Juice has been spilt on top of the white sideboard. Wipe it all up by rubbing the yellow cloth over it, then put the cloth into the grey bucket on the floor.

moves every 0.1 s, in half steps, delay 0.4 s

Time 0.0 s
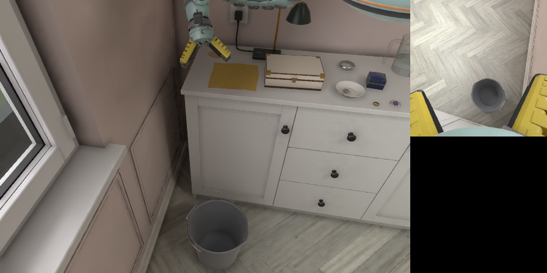C543 R498611443516571432402504481087e525579498

hold
R503502510500504500500
R509502526500512500500
R514504549500522500500
R519506567502530501500e570506546
R522508576502536501500e581512544
R523512579502540501500e589514537
R522514576500540500500e585512528
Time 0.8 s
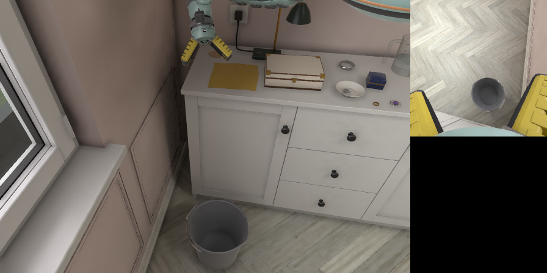C543 R499611447512571431401504487087e528578501

R518512576500540500500e581512517
R517512573500540500500e575510511
R517514570503540500500e570508505
R515514569503540500500e564508499
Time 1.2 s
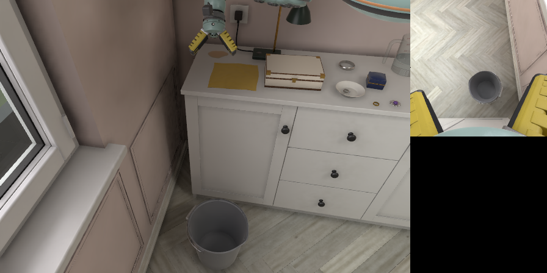C543 R504613462493572431401503513087e544580510

R513512565502538501500e559508495
R514512564500538500500e554512489
R515514559501540498500e548510487
R513512558501540498500
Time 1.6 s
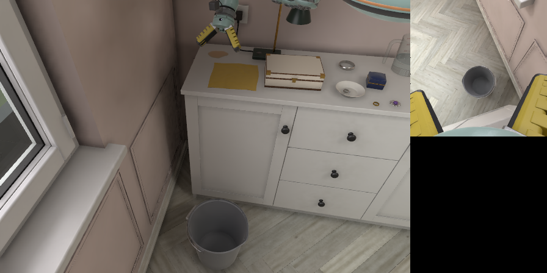C543 R508616477474573437409503541087e560582512

R513512555503540500500
R512510557502540501500e537508482
R512510552500540500500e532512479
R511508551500540500500e530504482
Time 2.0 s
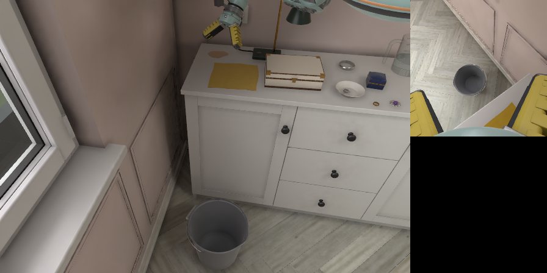C543 R510618490457573447424502565087e572584510

R512508550503540500500e529498483
R510506548503540500500e523506477
R512506545500540500500e519510477
R512504542500540500500
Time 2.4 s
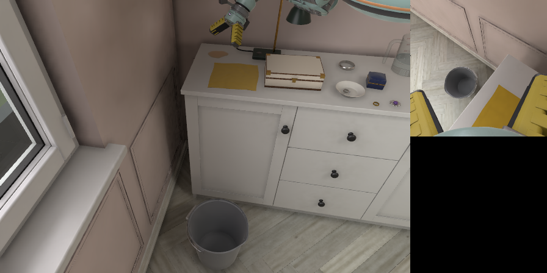C543 R513620501444574462445502584087e580585507

R511504540500540500500e518498481
R510504538501540498500e510506475
R510500538502540501500e507508476
R510500538502540501500e510500482
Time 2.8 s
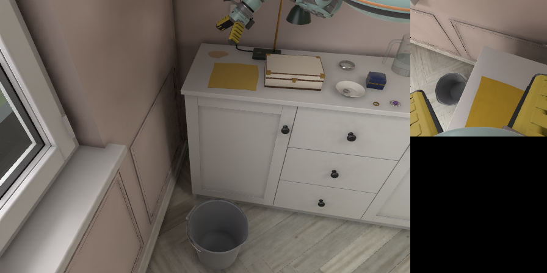C543 R515621511436574480472501596087e585586503

R512500535501540498500e509494487
R512500532501540498500e505496486
R510496531500540500500
R512496528500538500500
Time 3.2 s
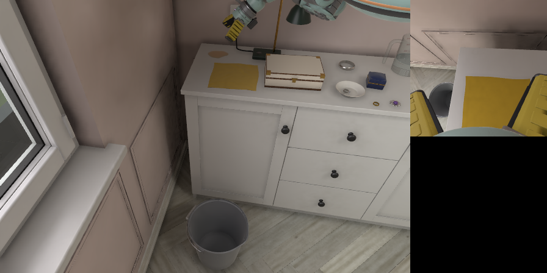C543 R517622519433574499500501600087e587586499

R510496524500534500500
R507498517500526500500
R504498512500516500500
R503500507500508500500
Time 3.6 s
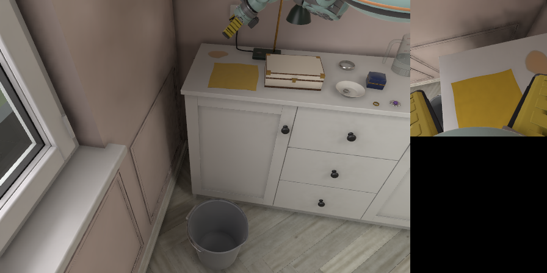C543 R519621526436575519528500596087e588585496

hold
hold
hold
R500502500
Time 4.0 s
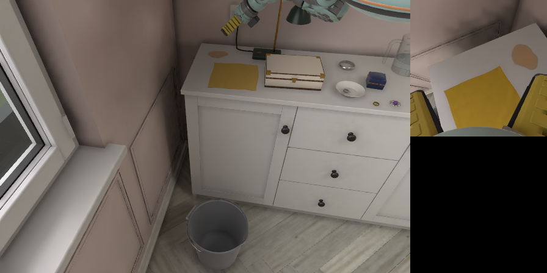C543 R521621529440575529544500590087e588586494

R500512500e498514499
R500526500e498528499
R501538498e500538500
R500548500e500542500
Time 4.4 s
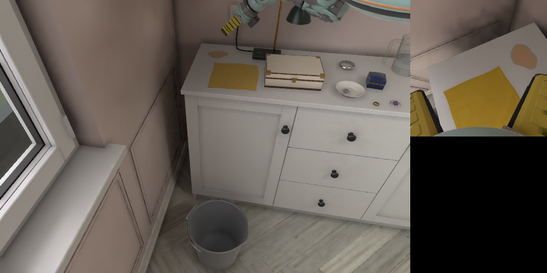C543 R521621529440575529544500590087e588586494

R500548500e500542500
R500544500e500540500
R500538500e500538500
R500536500e500538500
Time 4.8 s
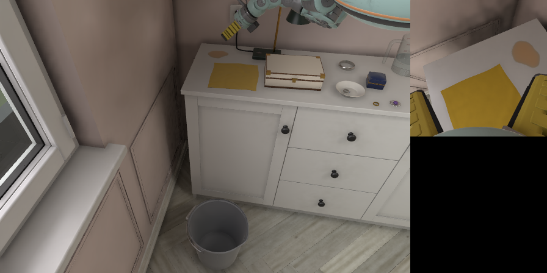C543 R521627529440575529544500590087e588591494

R500538500e500540500
R500542500e500542500
R500544500e500542500
R500540500e500540500
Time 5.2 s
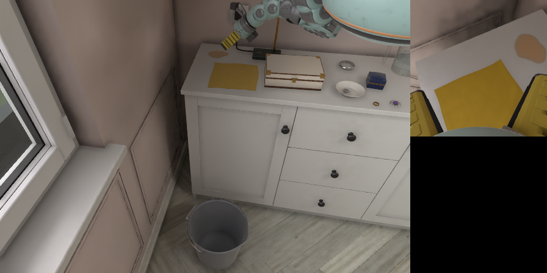C543 R521636529440575529544500590087e588599494

R500538500e500540500
R500540500e500540500
R500540500e500540500
R500538500e500540500
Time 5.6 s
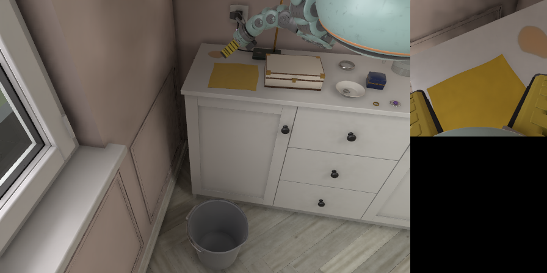C543 R521645529440575529544500590087e588608494

R500538500e500542500
R500540500e500542500
R500536500e500540500
R500526500e499534502
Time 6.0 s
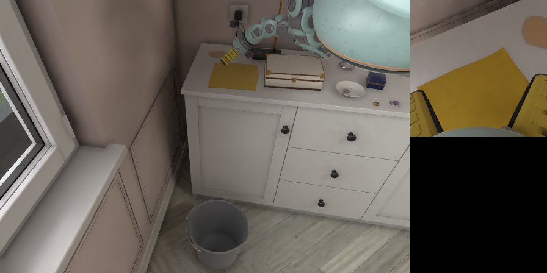C543 R521653529440575529544500590087e588616494

hold
hold
hold
hold
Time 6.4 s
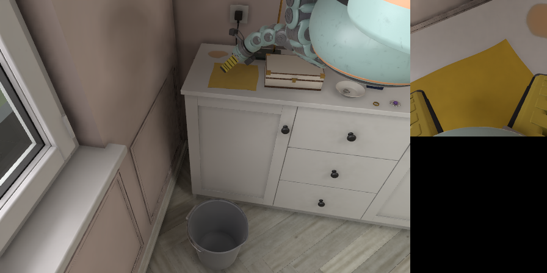C543 R521661529440575529544500590087e588625494

hold
hold
hold
hold
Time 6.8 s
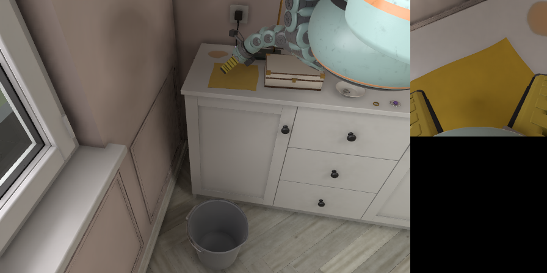C543 R521661529440575529544500590087e588627494

hold
hold
hold
R503516495
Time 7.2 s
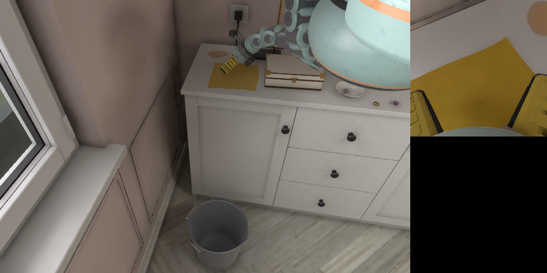C543 R521661529440575529544500590087e588627494

R507532490
R509544487
R508544489
R506534492
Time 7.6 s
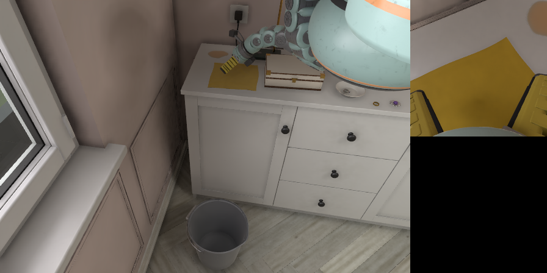C543 R521662529440575529544500590087e588627494

R502518497
R502510501
hold
hold
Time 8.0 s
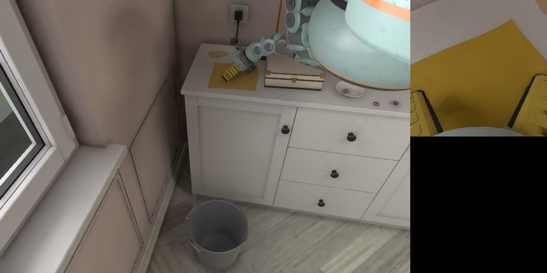C543 R523670527440575529544500590087e589629491

R504502498498502499490
R507498497498502499490
R508494496500500500490e501502491
R507492497e502504487
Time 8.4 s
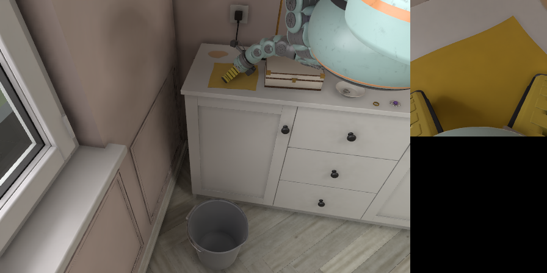C543 R522671527440574529544500590087e589629491

R505494496500500500490e498508486
R504496498500500500490e496508488
R503496500500500500490
R503496500500500500460
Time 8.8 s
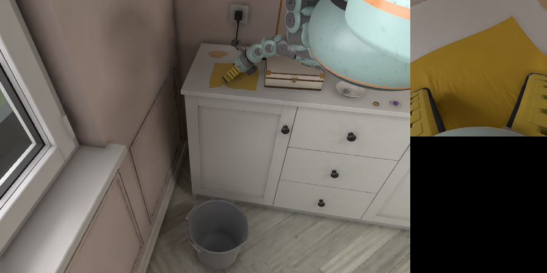C543 R524670526440575529544500590079e590629490

R503498500500500500460
R501498498500500500460
R500500500500500500460
R500500500500500500490
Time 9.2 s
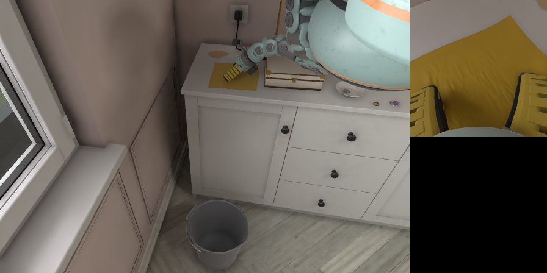C543 R524669526441575529544500590071e589631488

R501502498500500500490
R501502498500500500490
R500502500498500499490
R502502501498500499490
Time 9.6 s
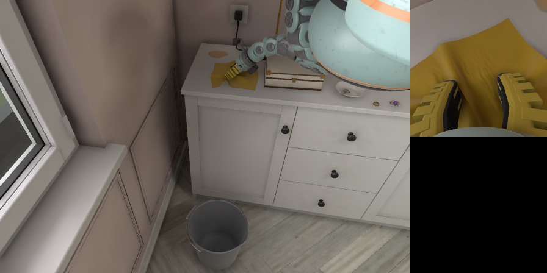C543 R524669526440575529544500590039e590630487

R502502501500500500490
R501502498500500500490
R501502498500500500490
R500502500500500500490
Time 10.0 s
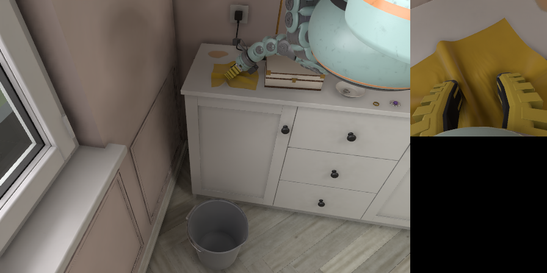C543 R524669526441575529544500590041e590630487

R500502500500500500490
R500502500500500500490
R501502498500500500490
R501502498500500500491
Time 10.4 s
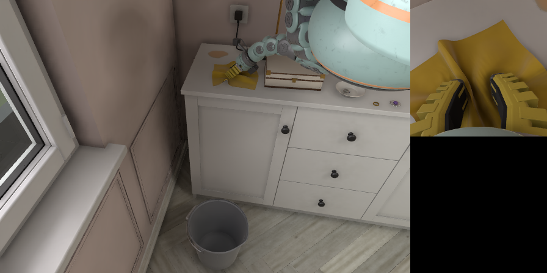C543 R525669526440575529544500590027e590630487

R500502500500500500493
R500502500500500500494
hold
hold
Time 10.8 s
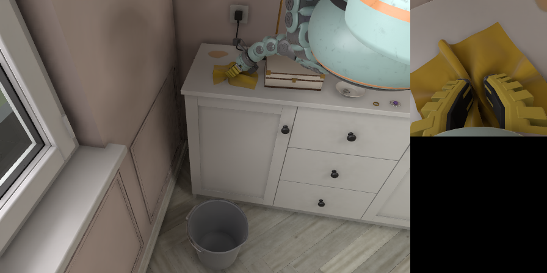C543 R525669526440575529544500590013e590630487

hold
hold
hold
R497490515500506500500
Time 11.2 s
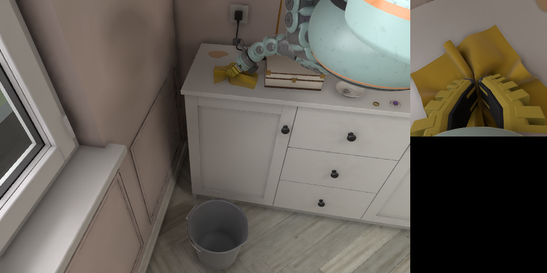C543 R524669526440575529544500590003e590630487

R493476531500514500500
R484460550503524500500
R480452564503532500500
R478456570503536500500
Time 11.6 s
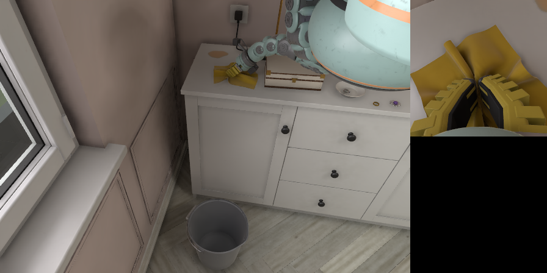C543 R525668526440575529544500590003e590630487

R481464569503538500500
R481472565503538500500e451492549
R482478561501538498500e459480555
R485482560501540498500e463470557
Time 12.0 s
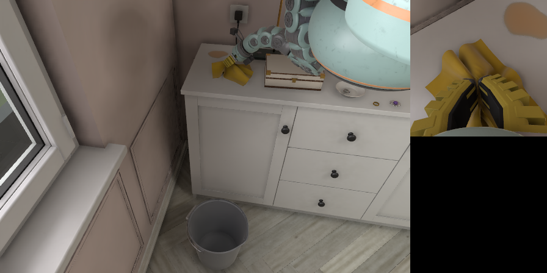C543 R521661537447575541560499580003e584631492

R485484556503538500500e462468551
R487482547503534500500e463470542
R491486538501528498500e466474535
R494488525501520498500e477480523
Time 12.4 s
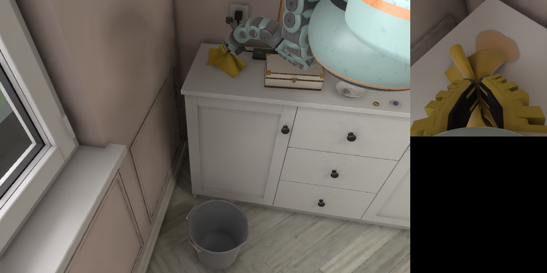C543 R518655551461574554579497561003e574629503

R497494515501512498500e488484514
R501500506
hold
hold
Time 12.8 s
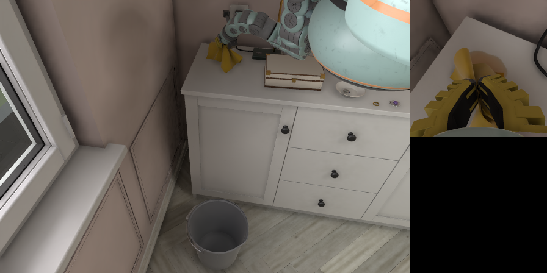C543 R515652560475573563591496541003e566623512

R500500500
hold
hold
hold
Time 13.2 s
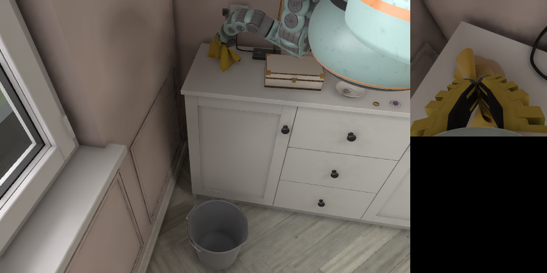C543 R515651561477573564592495538003e565621514

hold
hold
R493512500500498500500
R485524497500494500500
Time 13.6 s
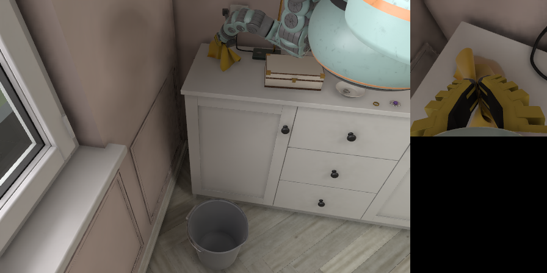C543 R515651562477573564592495538003e565621514

R473540493501488498500
R469548493504484498500
R466552493504484498500
R469550493501486498500
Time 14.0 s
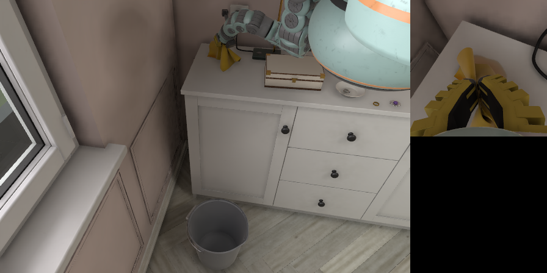C543 R514653562477573564592495539003e564621514

R477542494e487510498
R487530498e490506500
R505516511502502501500e500502503
R524506524502506501500
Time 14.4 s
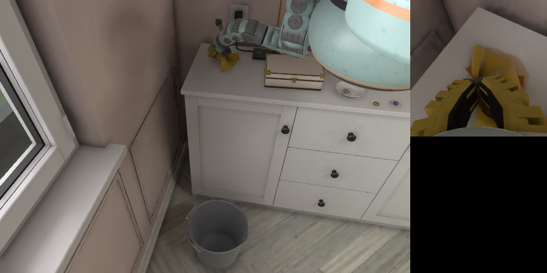C543 R508663560472573562587493548003e562625513

R546504539500512500500
R560504547501516498500
R565504550501518498500e525502506
R566504549501516498500
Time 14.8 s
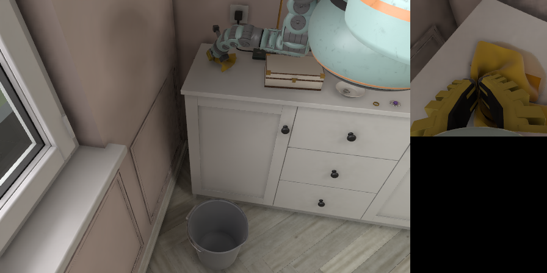C543 R506668561470572562587493549003e559627513

R557504545502514501500
R539504535503510500500
R506504516501504498500
R474504499501496498500
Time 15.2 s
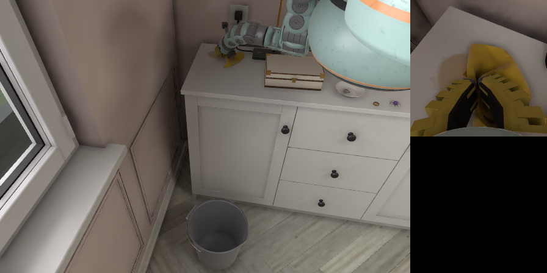C543 R518668570477572565591493540003e564626515

R443504484500488500500
R419504473500484503500
R406504464500484503500
R411504463500484503500
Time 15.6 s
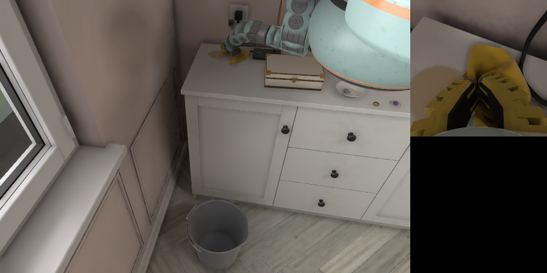C543 R523668575481572567593492535003e566626516

R422504468499486502500e455500495
R442504479500490500500e462494498
R477504498502496501500
R507504517502504501500
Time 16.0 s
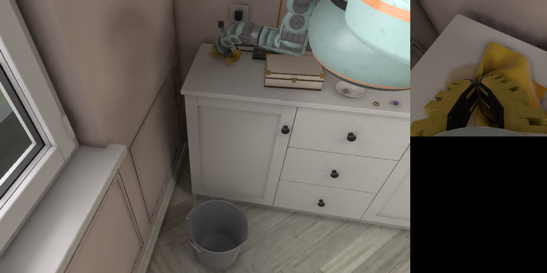C543 R510668571474571565589492544003e559627516

R540504537500512500500
R561504552500516500500
R570504554503516500500
R567504551503516500500
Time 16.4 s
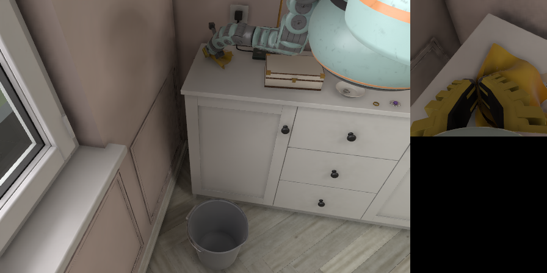C543 R501668569470571564587493549003e553626516

R556504546501514498500
R542504537502510497500
R511504520502504497500
R476504500501496498500
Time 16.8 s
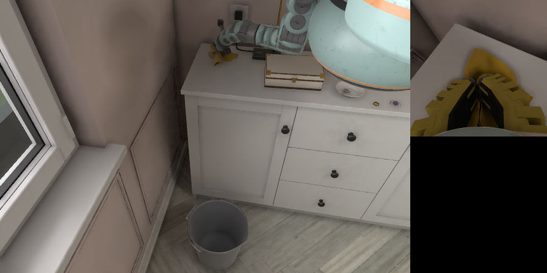C543 R512668578475570567591494541004e557625518

R446502487502490501500
R421504474502486501500
R409504466502484501500
R410504464502484501500
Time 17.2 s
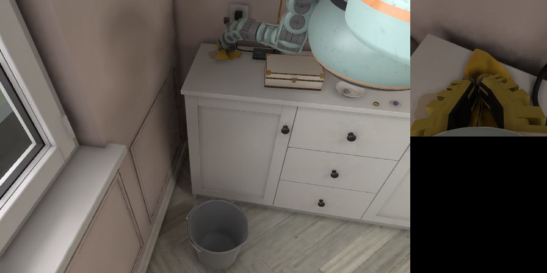C543 R518668583480570568593492536003e558625520

R427506471502488501500
R440506478499490502500
R458506483499494502500
hold
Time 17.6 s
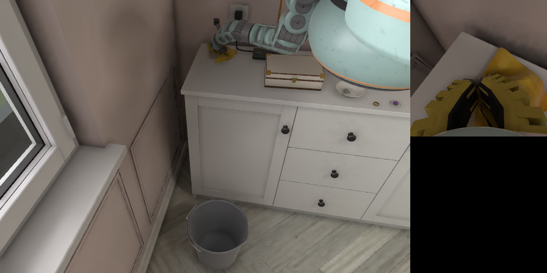C543 R505668579473569567589492544003e551625518

hold
hold
R484508506
R479510512500500503500
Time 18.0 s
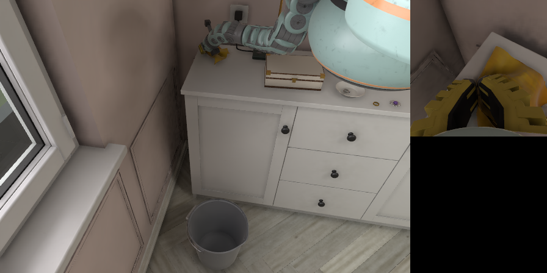C543 R496668577470569566587492549003e544626517

R491508499e490496498
R514508480498500499500e526498498
R533508457497502498500e553496498
R547508440495502497500
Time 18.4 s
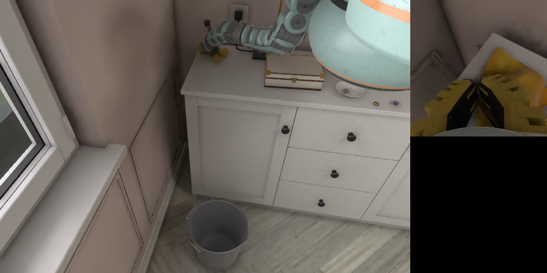C543 R496668577469569566587492549003e543626517

R551510431493500495500
R550510432491500496500e564504486
R545510439491500496500e554514479
R540510450e539516479
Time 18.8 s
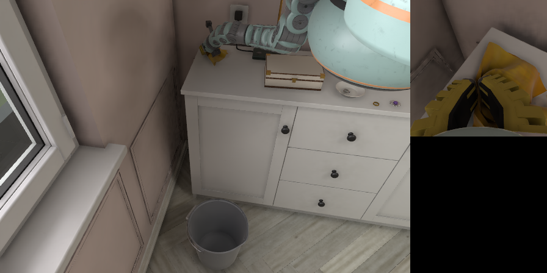C543 R499668573469569566587493548003e547625517

R521508480495502497500e514508490
R503508517498504499500e490506503
R487508550501502498500
R475506578506502499500
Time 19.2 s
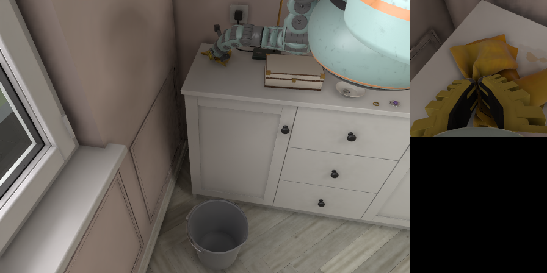C543 R508668561471572563587493549003e561625514

R466504586507504500500
R464504580508504503500
R471506565508504503500
R478506556
